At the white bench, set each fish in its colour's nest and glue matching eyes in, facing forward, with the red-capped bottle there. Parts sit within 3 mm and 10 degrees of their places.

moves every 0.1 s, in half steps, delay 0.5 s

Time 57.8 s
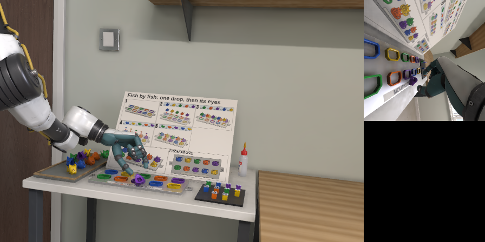C507 R472565489554576463578473557021t515522625i515572626m506543574r490540566l479539559e413504419

R503522499
R502516501
R502510501
hold
hold
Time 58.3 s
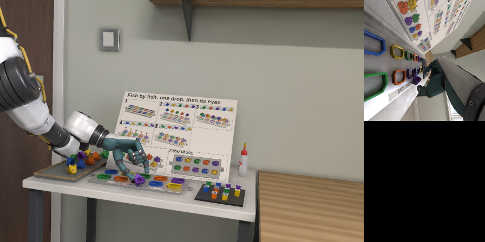C507 R473569488554574461577474558021t515522625i515572626m506543574r490540566l479539559e411506421

hold
Rt500507500i500494500
hold
Ri500494500
Rt500506500i500494500
Rt500502499i500497499
Rt501506498i501494498m500500499r500500499l500500499
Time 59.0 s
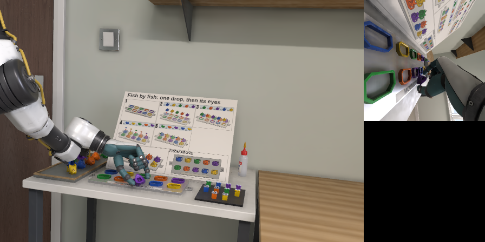C507 R473572488554574461577474558021t515522625i515572626m506543574r490540566l479539559e410507423

Rt501510497i501490497m500500497r500500497l500500498
Rt502513497i502489497l501500497
Rt501512497m500500497r500500497
Ri502489497m500500497r500500497l501501497
Rm500500497
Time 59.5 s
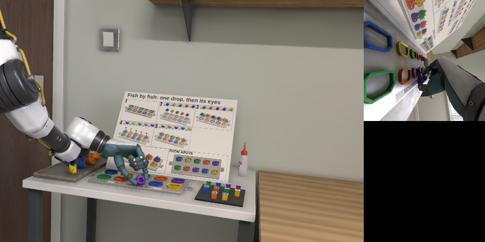C507 R473572488554574461577474558012t515528625i515566626m507543574r490540566l479539559e410507422

Rm500500497r500500497l500500498
Rm500500497r500500497l500500498
R497496501
R497490501m500500497r499501497l500501498
R498480504
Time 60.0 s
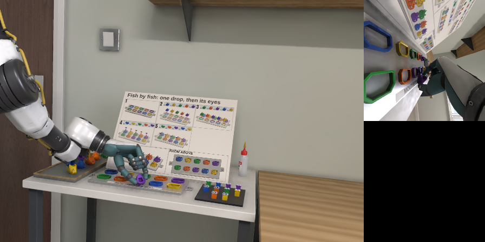C507 R473572488554574461577474558011t515529624i516565625m507544570r491540563l479539556e410507422

R498468504506504502500
R498460504512508503500m500501498r500501499l500501499
R500464504523514508500
R499476506534520512500
R501484507541528515500r500501499
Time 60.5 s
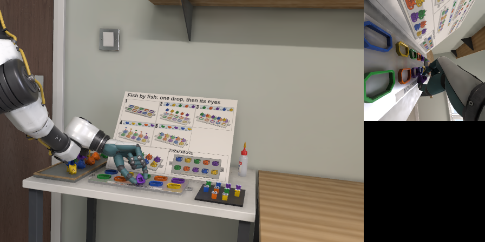C507 R473572488554574461577474558011t515529624i516565625m507544566r491540559l479540553e410507422

R499488506544532519500
R499490508544534519500
R496492509542534520500r499502499
R496494509540536519500
R496494509539538521500
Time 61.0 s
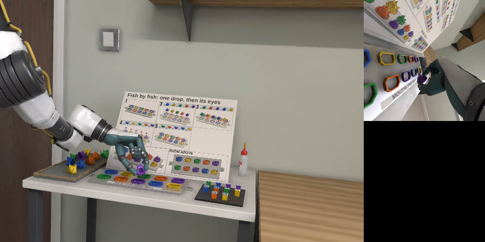C507 R473565489547582468584470546011t515529624i516565625m507545563r490541557l478541551e416502419

R495496507537538520500
R495500507535538519500
R496510505528534516500
R497518503519526512500
R497520503510514507500
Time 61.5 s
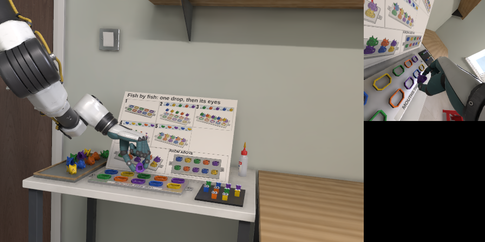C507 R472564491526596492597475508011t515529624i516565625m507545563r490543556l478541551e424496418

R497518503
hold
R497502501
hold
hold
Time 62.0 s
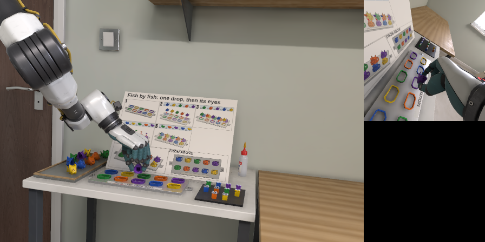C507 R471566493511598513596492474011t515529624i516565625m507545563r489543556l478541551e429492418

hold
R498500504496504500500
R498502506491508501500
R499504508490510502500
R497504507490510502500
R498506506
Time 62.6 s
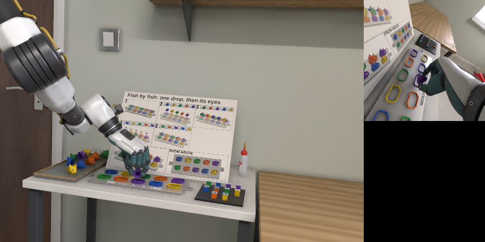C507 R471569493511598515596494472011t515529624i516565625m507545563r489543556l478541551e426494419

R497506503496502498500
R498504499
R498502499
R498500499
R497500497
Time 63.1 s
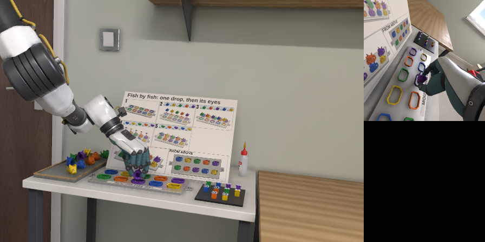C507 R471570494510599508594493466011t515529624i516565625m507545563r489543556l478541551e424498423

hold
R498500499
R499502502
R498504504t501509498i501492498
Rt500503499i500497499
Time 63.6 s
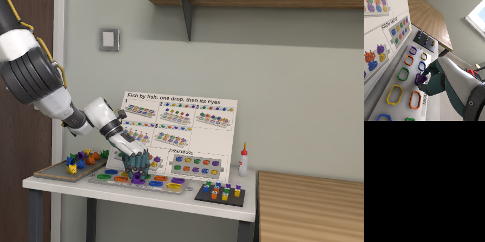C507 R471572493511599507593492465011t515529624i516565625m507545563r489543556l478541551e422500425

Rt500499500i500501500
Rt500496500i500503500
Rt501494500i501504500
Ri500503500
R498498499500500500500
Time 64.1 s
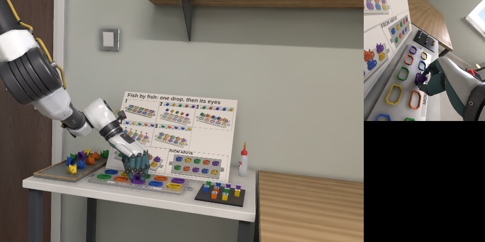C507 R471573493511599507594492465011t514529624i515566625m507545563r489543556l478541551e422500424

Rt500498500
Rm500499504r500499502l500499502
Rm500500506r500498506l500499503
Rm500500506r500499504l501497504
Rm500500506r501497504l501499505
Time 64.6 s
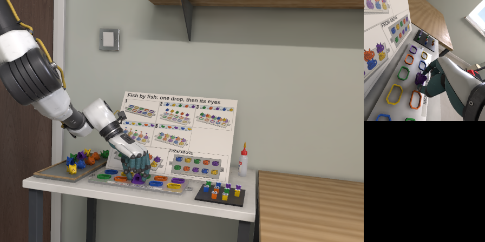C507 R471573493511599507594492465018t515524624i516570625m507545563r489543556l478541551e421501425

Rm499499505r501498504
Rm499500502l500500503
R498492504m500500502r500500502
R497484503m500500502r500500502l500500502
R492470508
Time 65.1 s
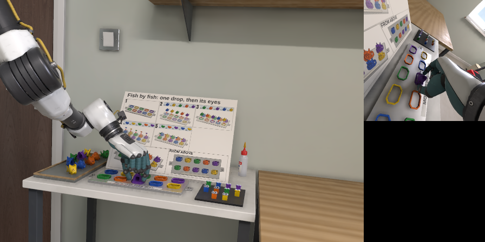C507 R471573493510599507594493465020t515523624i515571625m507544569r490542560l478539555e422500424

R483454519500502496500r500501502
R468450539501506492500
R451458560503508493500
R437472571504510495500
R429484576506510501500
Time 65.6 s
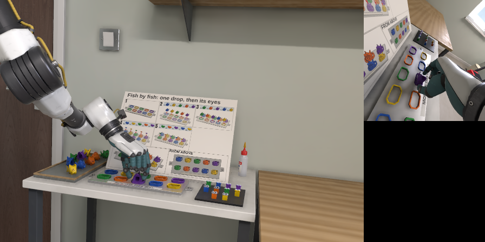C507 R471572493511599507594492465020t515522624i515571625m506543573r491539564l478539559e422500424

R422492576505510504500
R422494576504508506500
R420494577503506508500
R421494573501504507500
R419494572499504508500
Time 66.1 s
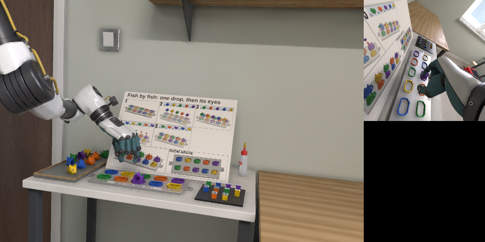C507 R460562505515598509591489460020t515522624i515571625m506543574r491540566l478539560e415507431

R418494571496502509500
R418496571494498508500
R418500571492494508500
R422508567492492508500
R423514563490488509500
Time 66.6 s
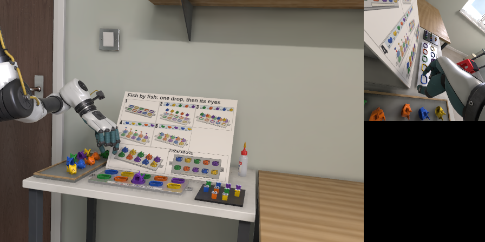C507 R442561523511599510589495454020t515522624i515571625m506543574r491540566l478539560e395517451

R437518551491488507500
R454516537494490504500
R472510519497494503500
R488502508499496502500
R496498500
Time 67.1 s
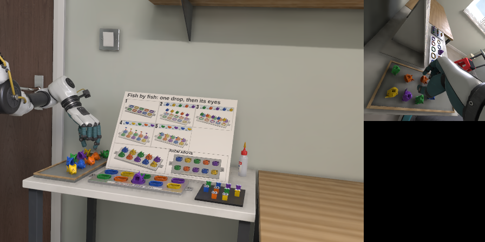C507 R419562542503600504590499457020t515522624i515571625m506543574r491540566l478539560e377517471

hold
hold
hold
hold
R499498497
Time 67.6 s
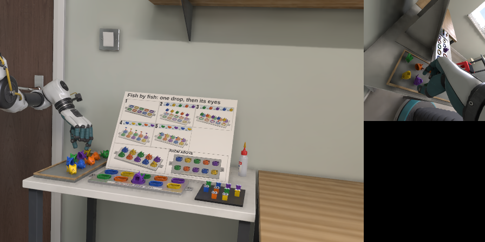C507 R411565549500600499593500463020t515522624i515571625m506543574r491540566l478539560e371514480

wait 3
R499504497
R500512496500498500500
R500524496
R500530496
R499526497
R496516498
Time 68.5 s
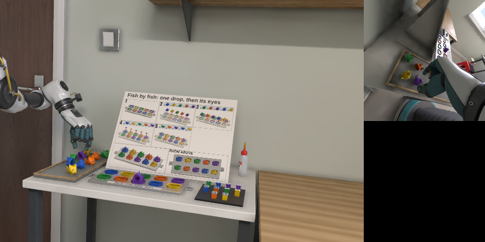C507 R411565549499600500593500464020t515522624i515571625m506543574r491540566l478539560e371514479

hold
R498500499
hold
Rt500504500i500495500
hold
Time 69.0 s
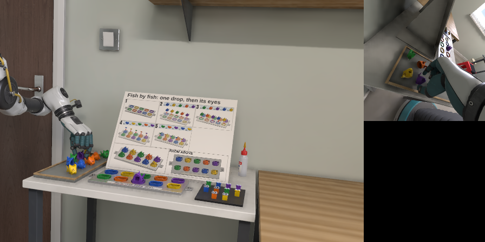C507 R411572548499600500593500464020t515522624i515571625m506543574r491540566l478539560e371514479

Rt500504500i500495500
Rt500504500i500495500
Ri500495500
Rt500501500i500497500
Rt500503499i500496498r499500499
Rt501508498i501492497m500500497r499500497l500500498
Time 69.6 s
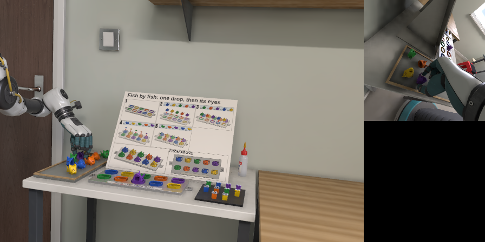C507 R411573548499600500593501464015t515526624i515567625m506543574r491540566l478539560e371514479

Rt501512497i502489497l501500497
Rm500500497r500500497
Rm500500497r500500497l501501497
Ri501490497m500500497
Rm500500497r500500497l500500498
Rm500500497r500501497l500500498
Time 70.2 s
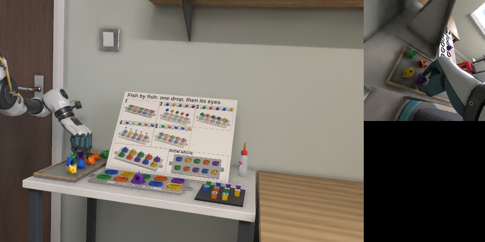C507 R411573548499600500593501464012t515527624i515564625m506543574r490540565l478539559e371514479

hold
R498496499m500500497r500501497l500501498
R498486499
R502476496m500500497r500501498l500501498
R512460488500502500500
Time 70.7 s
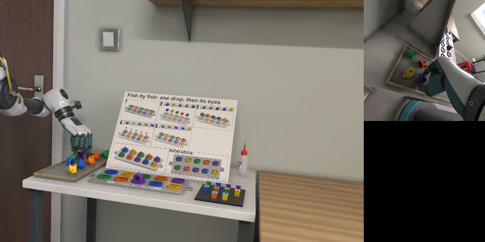C507 R411573548499600500593501464011t515528624i516563625m506544569r490540561l479540555e371514479

R527452477502504501500
R550454458502506501500m500501499r500501499
R570466443501506498500
R585476434499502497500
R589484434498500495500
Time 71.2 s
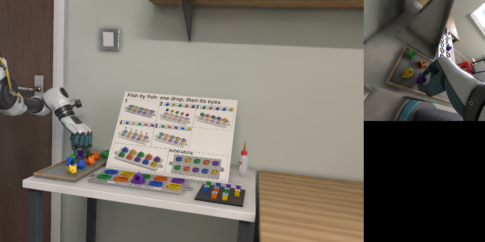C507 R412571548499600500593501464011t515528624i516563625m506544565r490541557l478541552e371514479

R594490438496496494500
R593494444494494493500
R598498448494492493500
R598500453496492494500
R602500454496490494500
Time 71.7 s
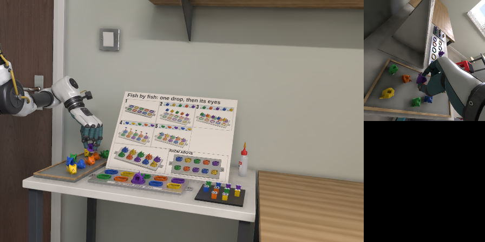C507 R425562537500600501592501461012t515528624i516563625m506545563r490542556l478541551e382517469

R604500455497490497500
R604500455497488497500
R603500457499490497500
R601500456500490500500
R602498454499492502500
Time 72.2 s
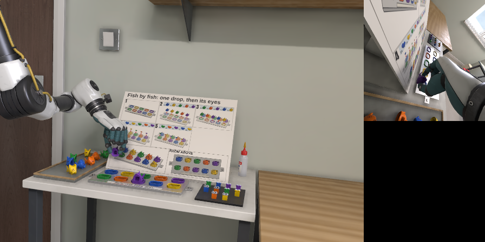C507 R451561523505600497594495466012t515528624i516563625m506545563r490543556l478541551e403515455

R600500453503492503500
R598504453506494507500
R583512459509496508500
R561520469509500508500
R532522481507500505500
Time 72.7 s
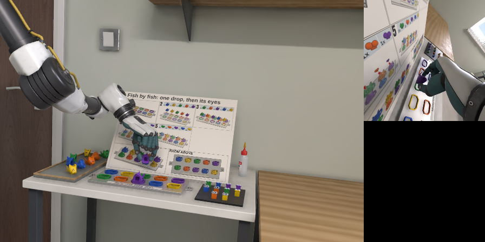C507 R478562511507600496597493475012t515528624i516563625m506545563r490543556l478541551e424503443

R511518494
hold
R497502501
hold
hold
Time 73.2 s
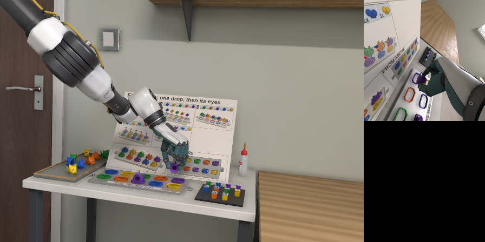C507 R500566501500600501598500479012t515528624i516563625m506545563r490543556l478541551e437490438

R497496501
hold
hold
R497494503
hold
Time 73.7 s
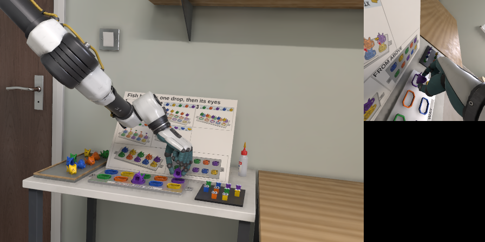C507 R502569500500600502598501479012t515528624i516563625m506545563r490543556l478541551e437491439

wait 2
R499502502
R500510504
R498512506
R497508503
R497502501
R497502497
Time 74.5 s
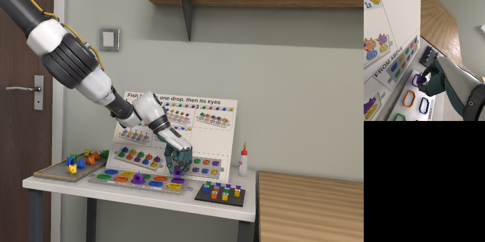C507 R502568500500600502598501479012t515528624i516563625m506545563r490543556l478541551e436491439

R497500497
R496498494
R497498497
R498500499
R497502501
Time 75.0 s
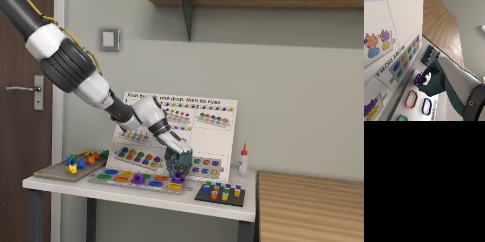C507 R502571501500600502598501479012t515528624i516563625m506545563r490543556l478541551e434494441

R497502501t502509498i501493498
Rt500503499i500498499
Rt500499500i500501500
Rt500497500i500503500
Rt500495500i500505500
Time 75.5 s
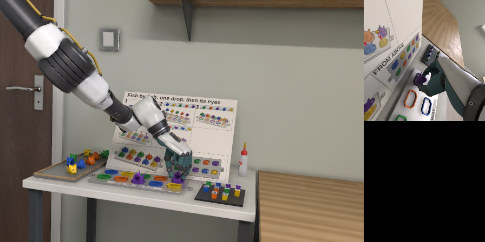C507 R502572500500600502598501479012t515528624i516563625m506545563r490543556l478541551e434494441

Rt500495500i500508500m500501503r500500503l500499501
Ri499510501m500500506r500499504l501498505
Rt500499500i499509501r500498507
Rt500501500i500502500m500500506r500499504l500499503
Ri500498500m500499505r500501503l500500502
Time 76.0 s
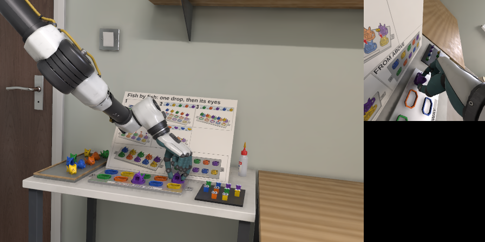C507 R502573500500600502598501479014t515525624i516564625m506545563r490543556l478541551e434494441

Rm500499505r500500502l500500502
hold
Rr500500502l500500502
Rr500500502
R498492499l501500501
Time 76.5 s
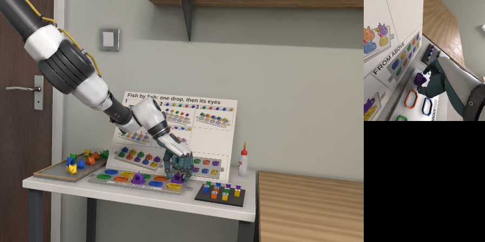C507 R502573500500600502598501479023t515521624i515574625m506545569r490541562l479539556e434494441

R497482501r500499501l501500501
R494468504498496499500
R491456507494488498500
R479454513488474497500
R464460519482462497500
R446472525477452497500
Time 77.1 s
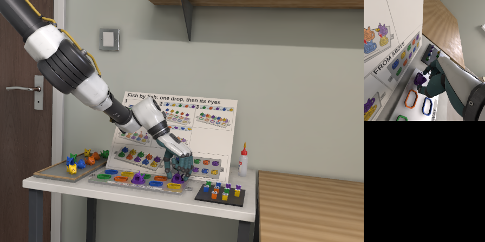C507 R502573500500600502598501479021t515522624i515572625m506543574r490541565l478539559e434494441

R431482529478446500500
R417490532481444503500
R408494533483444504500
R402498532487444505500
R396498534491444507500
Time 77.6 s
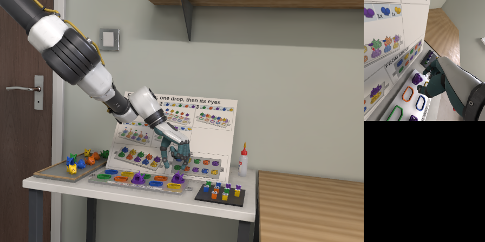C507 R498564502502600495600498496021t515522624i515572625m506543574r490540566l479539560e438488436

R395500532494446508500
R392500528496450509500
R393500526499452508500
R393498526503454508500
R391498526505456509500
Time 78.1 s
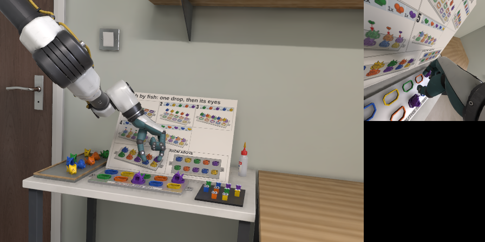C507 R480561509507598482592501538021t515522624i515572625m506543574r490540566l479539560e435491431

R392498524507458509500
R392500524509460510500
R393502522512462512500
R395506523512466512500
R400510521512472512500
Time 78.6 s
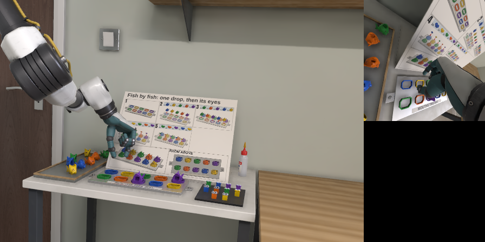C507 R453562516509598481566508575021t515522624i515572625m506543574r490540566l479539560e425499426

R418512519511478509500
R442508514509484508500
R466506509507490505500
R485502505
hold
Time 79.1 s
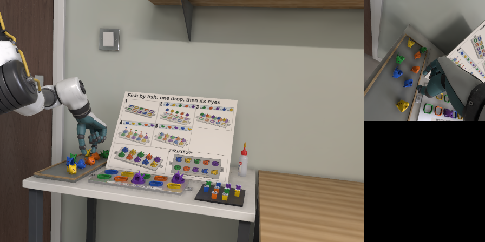C507 R424563522505600493532505595021t515522624i515572625m506543574r490540566l479539560e407508423

hold
hold
hold
hold
R497500501
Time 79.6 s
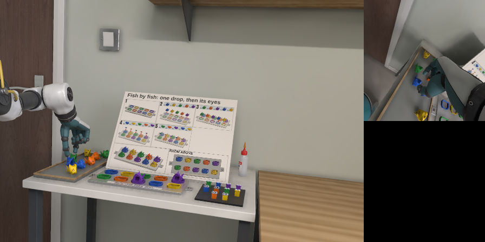C507 R410565526500600501519499598021t515522624i515572625m506543574r490540566l479539560e396512423

hold
hold
R499498502
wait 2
R500506500
R500514500
R498526499
R498530499
R500528500
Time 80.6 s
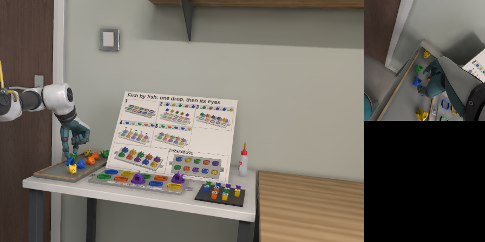C507 R410565526500600501520499598021t515522624i515572625m506543574r490540566l479539560e396512423

R499518502
hold
hold
hold
Rt500504500i500495500
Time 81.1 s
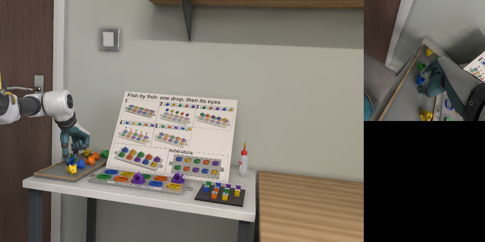C507 R410571525500600500520500598021t515522624i515572625m506543574r490540566l479539560e394513423

hold
Rt500504500i500495500
Rt500504500i500495500
Rt500504500i500495500
Ri500494500
Rt500502500i500496499
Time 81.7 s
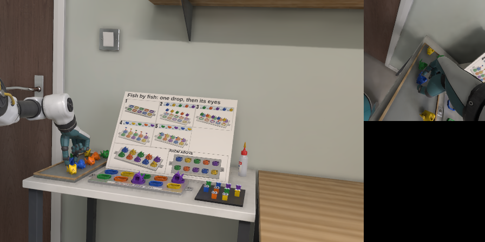C507 R410573525500600501520499598018t515524624i515570626m506543574r490540566l479539560e393513423

Rt500506498i501493497m500500498r500500498l500500498
Rt501511497i502489496m500500497r500500497
Rt501512497l501500497
Rt501512497m500500497r500500497
Rm500500497r500500497l501500498
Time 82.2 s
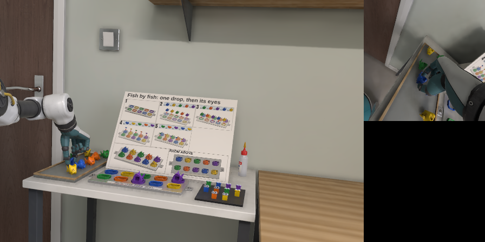C507 R410573525500600501520499598012t515527625i515565626m506543574r490540566l479539560e393513423

Rm500500497l500500498
Rm500500497r500500497l500500498
hold
R497496501m500500497r500500497l500501498
R497488501
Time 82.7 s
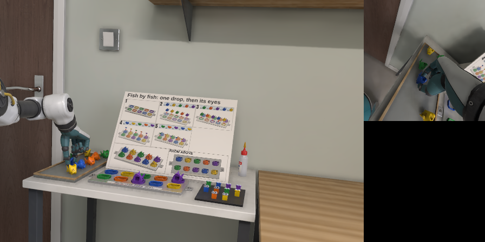C507 R410573525500600501520499598011t515528624i516563625m507544570r490540562l479539557e393513423

R502476501m500500497r499501498l500501498
R513458499498508504500
R530448495499516508500
R557450489493526510500m500501498r500501499l500501499
R580460482489536511500
R596472473485546509500
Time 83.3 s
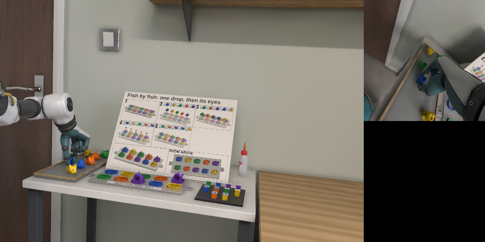C507 R410572525500600501520499598011t515528624i516563625m507544566r491540559l479540554e394513423

R604486466482550506500r500501499
R606494460482552501500
R607498458484556497500
R606500456487558495500
R605500451488560493500
